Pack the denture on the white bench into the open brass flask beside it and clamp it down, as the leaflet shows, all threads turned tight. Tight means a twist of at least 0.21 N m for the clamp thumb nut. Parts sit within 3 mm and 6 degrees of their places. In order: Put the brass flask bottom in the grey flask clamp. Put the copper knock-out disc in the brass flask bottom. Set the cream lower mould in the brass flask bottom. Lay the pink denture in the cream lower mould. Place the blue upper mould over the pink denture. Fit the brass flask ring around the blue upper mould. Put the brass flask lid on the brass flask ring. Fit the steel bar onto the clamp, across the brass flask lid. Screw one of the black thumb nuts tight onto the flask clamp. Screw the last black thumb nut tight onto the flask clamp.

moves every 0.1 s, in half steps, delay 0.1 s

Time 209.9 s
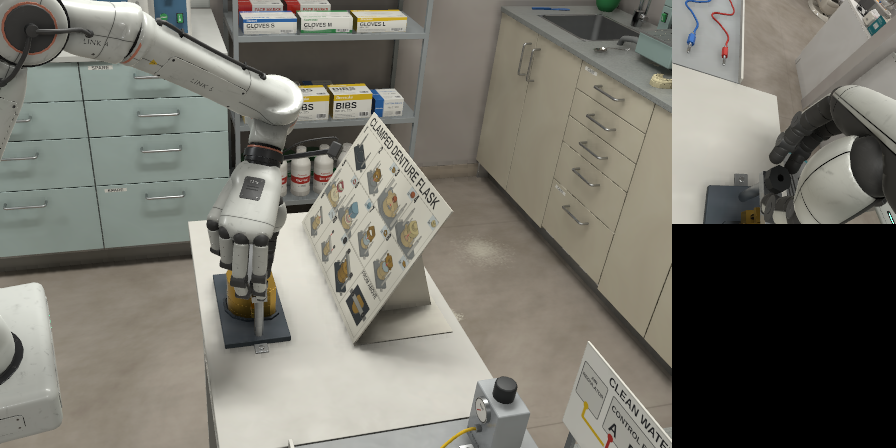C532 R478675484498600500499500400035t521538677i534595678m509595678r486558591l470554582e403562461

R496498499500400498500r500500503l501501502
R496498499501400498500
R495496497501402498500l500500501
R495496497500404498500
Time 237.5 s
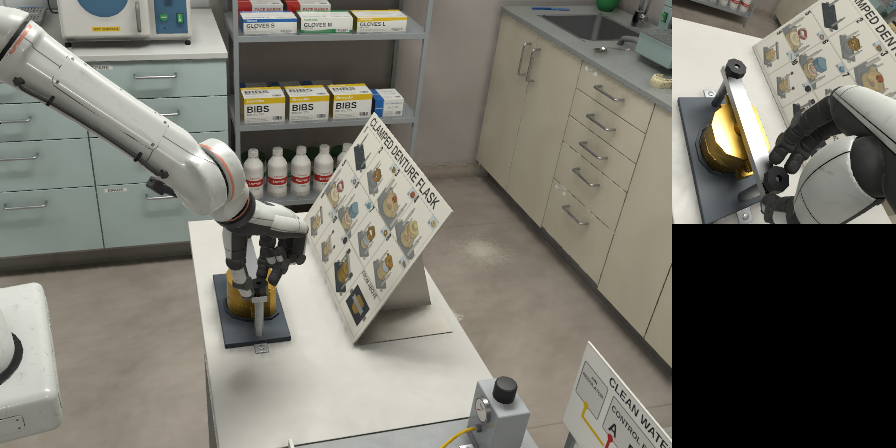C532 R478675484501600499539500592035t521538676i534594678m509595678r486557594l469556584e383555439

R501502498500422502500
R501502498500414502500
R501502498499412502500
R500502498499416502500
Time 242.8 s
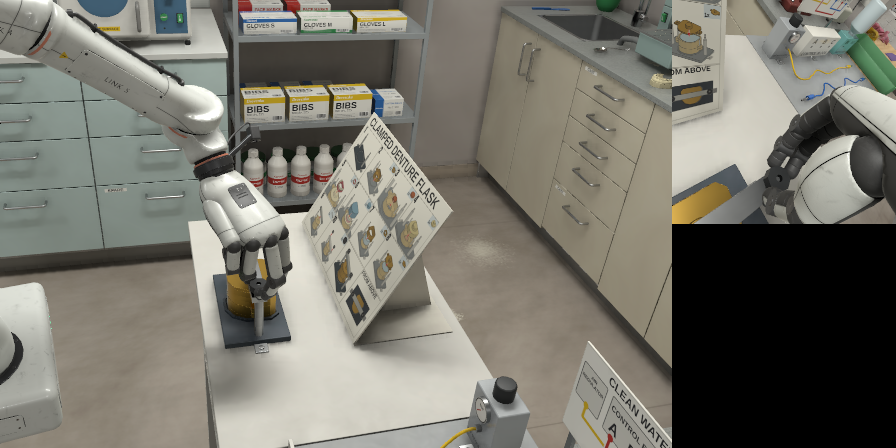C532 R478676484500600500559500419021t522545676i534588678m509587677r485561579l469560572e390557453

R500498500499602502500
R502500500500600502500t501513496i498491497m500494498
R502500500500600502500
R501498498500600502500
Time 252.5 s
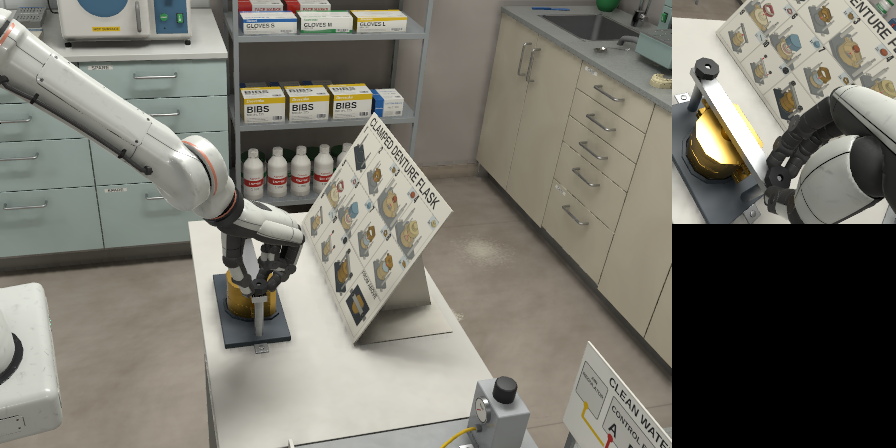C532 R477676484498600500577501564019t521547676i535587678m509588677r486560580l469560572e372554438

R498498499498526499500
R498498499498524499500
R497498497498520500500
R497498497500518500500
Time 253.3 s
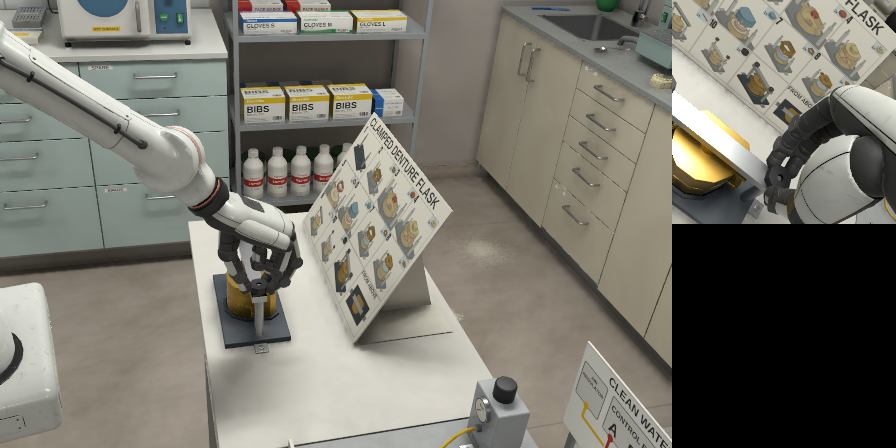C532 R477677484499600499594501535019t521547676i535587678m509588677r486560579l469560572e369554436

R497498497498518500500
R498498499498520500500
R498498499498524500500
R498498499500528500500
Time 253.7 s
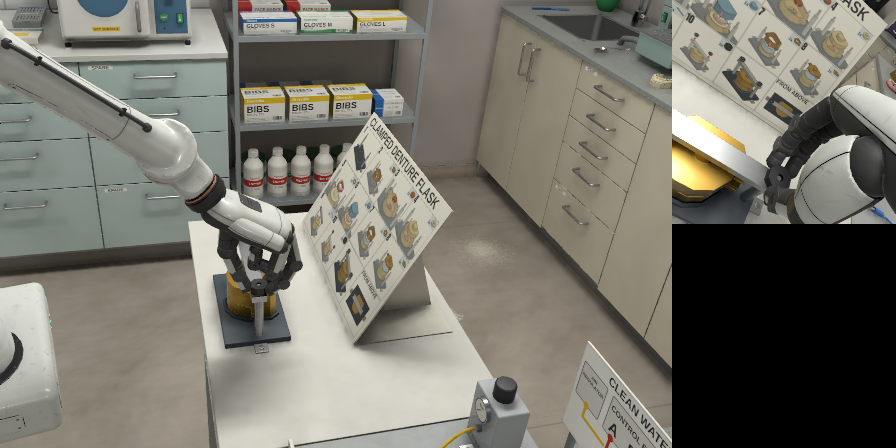C532 R477677484499600499598501521019t521547676i535587678m509588677r486560579l469560572e369554436

R498498499500534500500
R498498499498544500500
R498498499498558500500
R498498499498572500500
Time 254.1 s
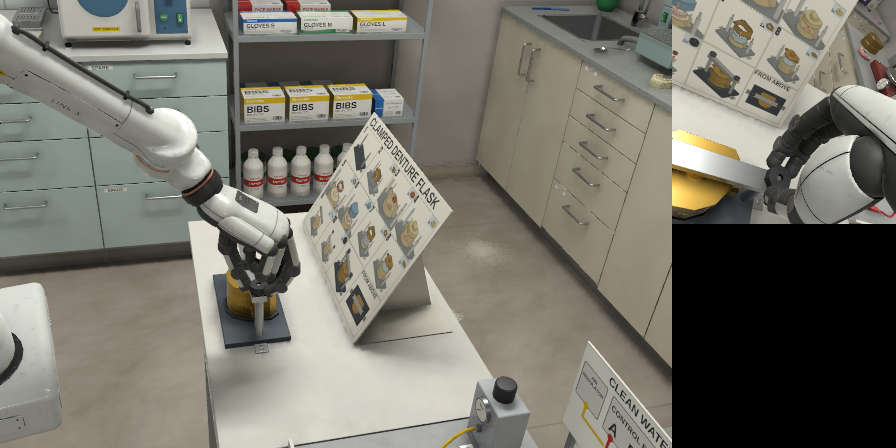C532 R477677484499600500600501492019t521547676i535587678m509588677r486560579l469560572e372554437

R498498500498582500500
R500498500496588501500
R500498500499596502500t505536485i495478492r500501500
R500498500499598502500
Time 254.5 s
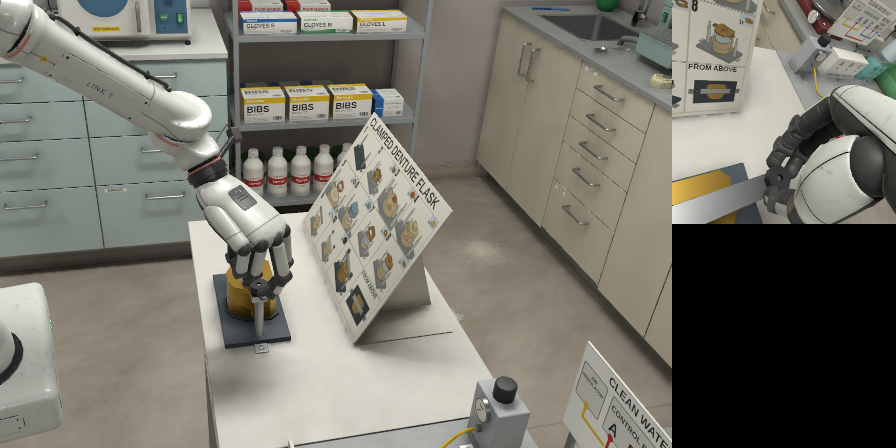C532 R478676484500600500575500434019t521547676i535587678m509588677r486560579l469560572e385556448

R502498500499600502500
R501498498499602502500
R501498498499602502500
R501498498501602504500
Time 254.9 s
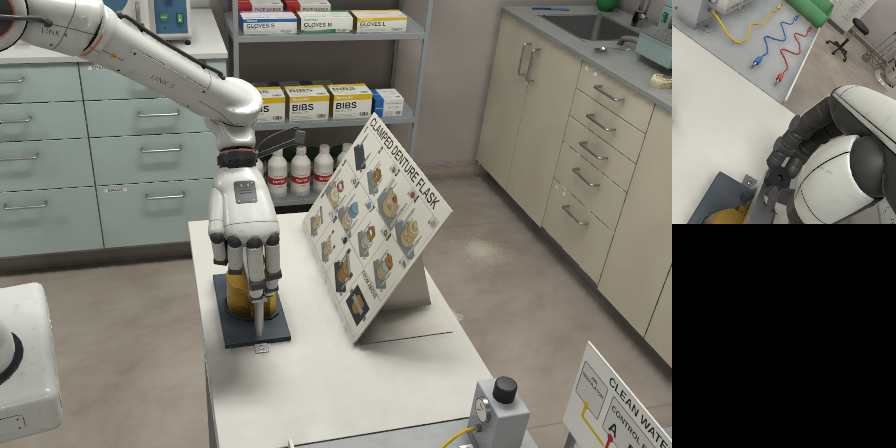C532 R478676484500600499508499400019t521547676i534587678m509588677r486561580l469560572e403563462

R501498496501600504500
R499498496500594502500
R497498497500576502500t509535487i496480493m499483493r499501499
R496498499502554501500t511535486m499482492
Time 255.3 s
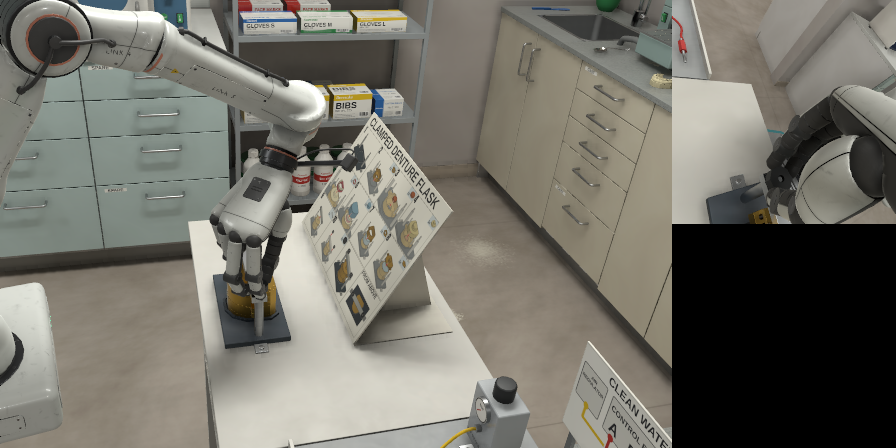C532 R479676484499600499440499420019t516547675i535586678m509589678r486561580l469560572e416570464

R496498499502530501500t513537485i495480492m499480491
Rt514537485
R494498501t515537485
hold
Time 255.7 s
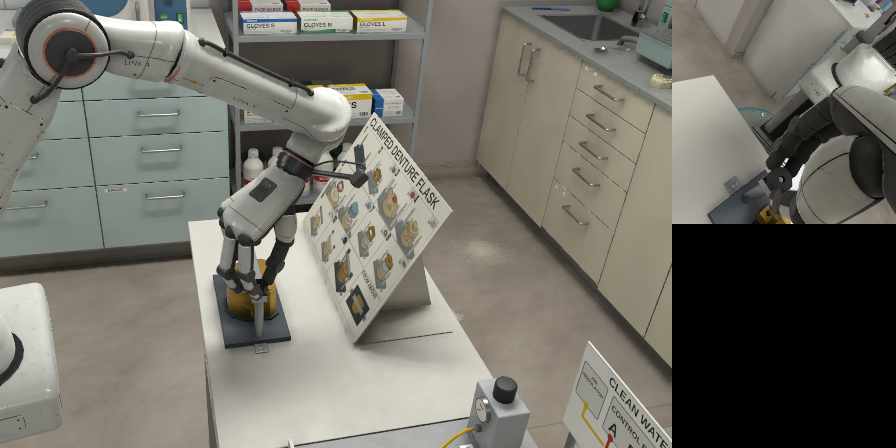C532 R479676484498600500426498433019t515547675i535585678m509589678r485561579l469560572e419571464

Rt513530489i496484494m499484493
Rt505512497i498494498m500494498
R494498501502502500500t500499500i500501500m500501500
Rt500499500i500501500m500501500
Rt500499500i500501500m500501500
Rt500499500i499501500m500502500
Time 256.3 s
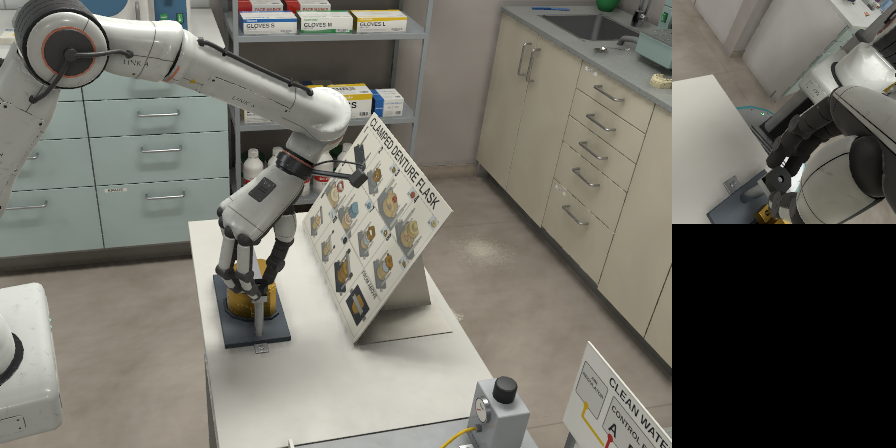C532 R478676484498600500425499433024t515545676i535588678m509591678r485561579l469560572e418571463

Rt501495500i499504499m500505500r500499501l500499501
Rt504490500i499510499m500508500r500498506l501497504
Rt505492501i499510499m500505500r500498505l502496506
Rt504495501i499505500r500498509l501498505
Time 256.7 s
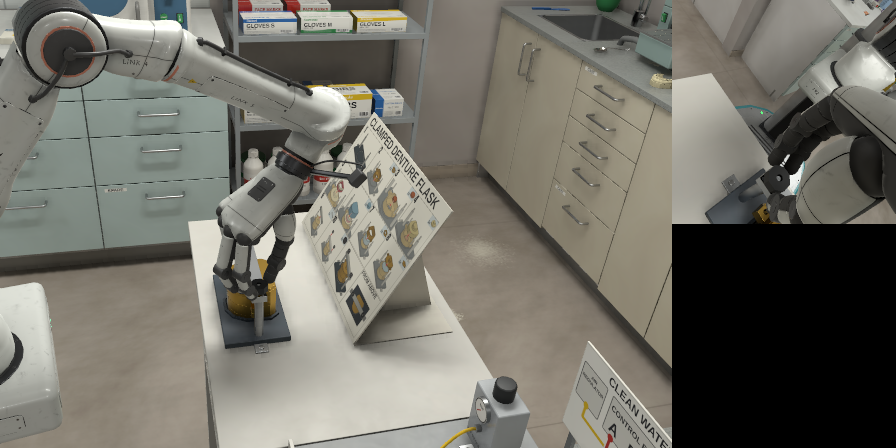C532 R478676485498600500425499433037t517538676i534596678m509597678r486559583l469558575e418571463

R500496498t503499501r500499506
R497480497500498500500t502500500r500500505l500500502
R493460496500494500500r500500503l501500502
R482440494500480500500r500500503l501500502
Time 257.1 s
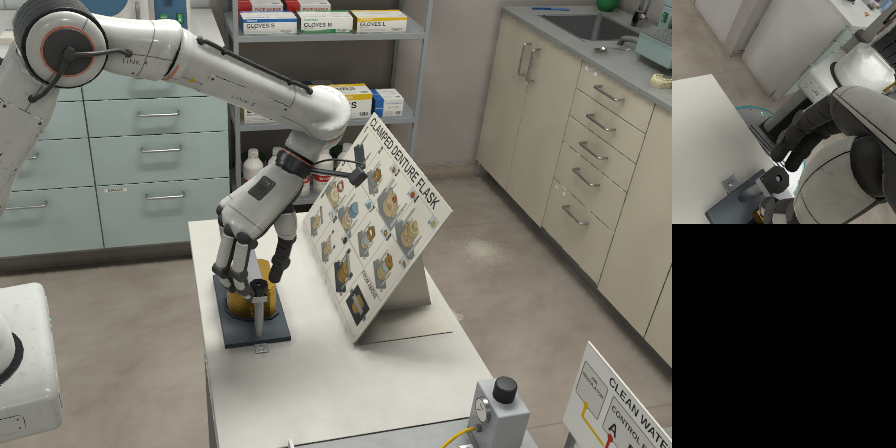C532 R478674484498600501426499432041t521535677i533598678m509598678r486558590l469556579e416569463

R469426491500464500500l501500502
R458420488500454500500r500499502l500500502
R455424487500450500500l500500502
R462442489498456500500r500499501l501500502
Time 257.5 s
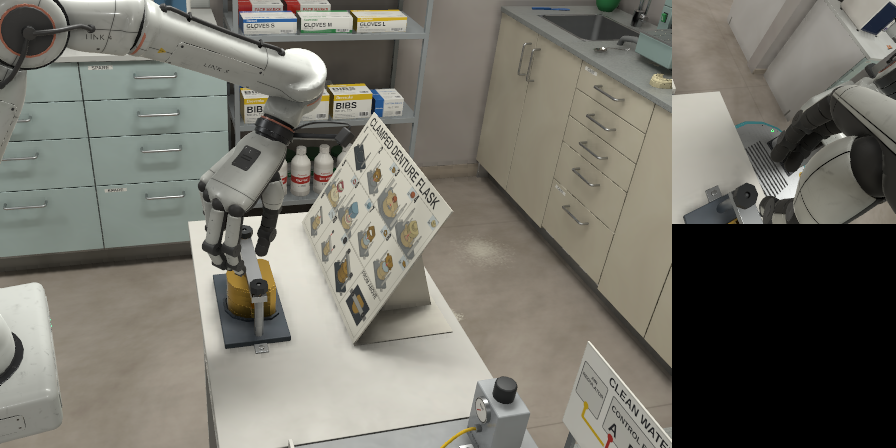C532 R472658482499600501448500415041t521535676i533598678m509598678r486557593l469556582e401561457

R471462491496466501500l501500502
R484484494496480501500
hold
R498500499
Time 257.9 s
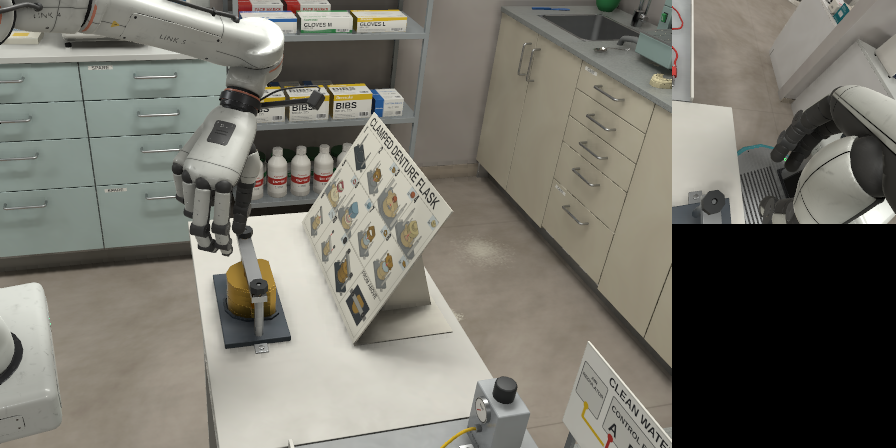C532 R466651481499600500467500406041t521535676i533598678m509598678r486557594l470556584e394558454

hold
Rl500499500
hold
hold
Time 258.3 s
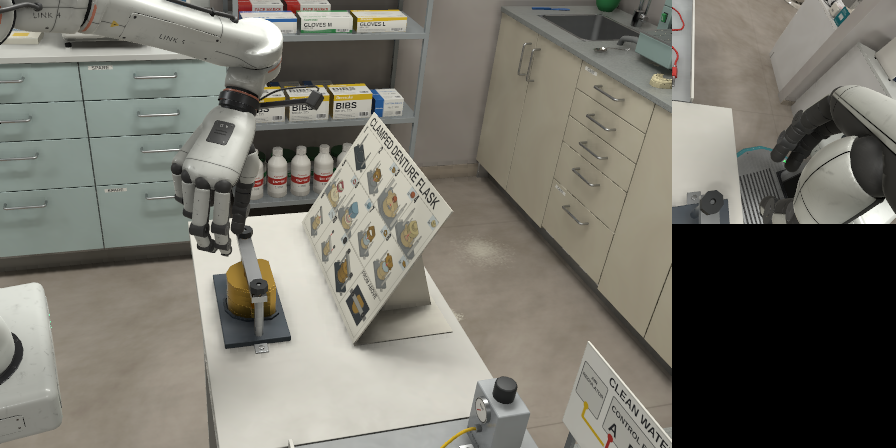C532 R466651481498600500467499406041t521535676i533598678m509598678r486557594l469556584e394558454

hold
hold
hold
hold
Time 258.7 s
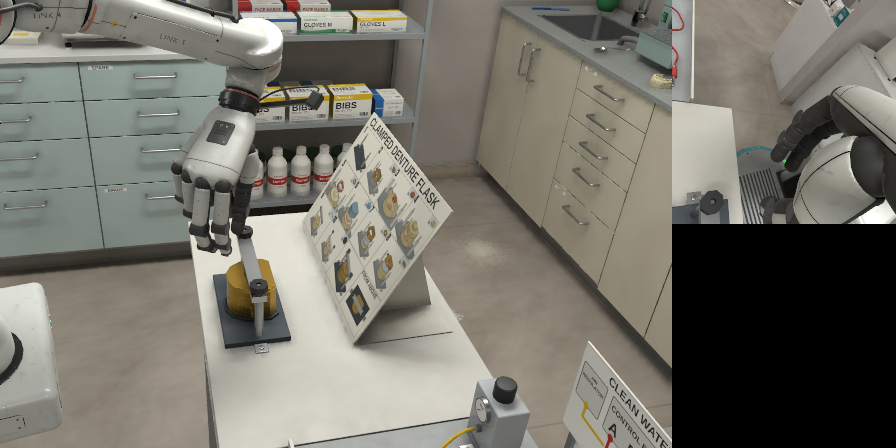C532 R466651481498600500467499406041t521535676i533598678m509598678r486557594l469555584e395558454

hold
hold
hold
hold
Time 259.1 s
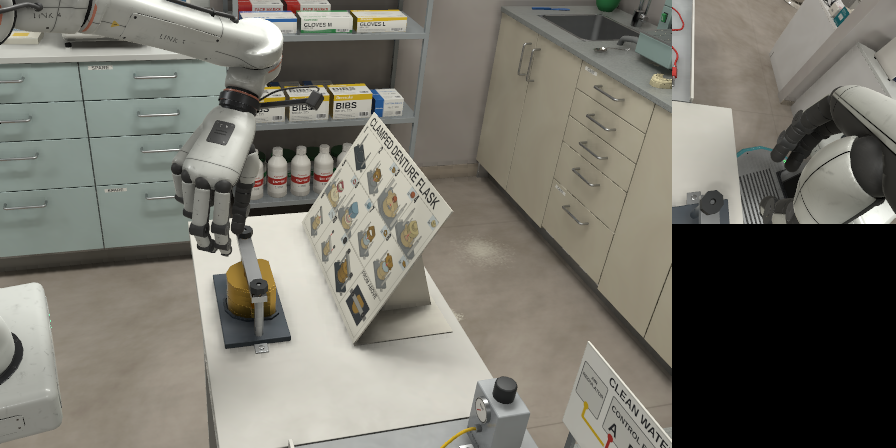C532 R466651481498600500467499406041t521535676i533598678m509598678r486557594l469555584e395558454

done
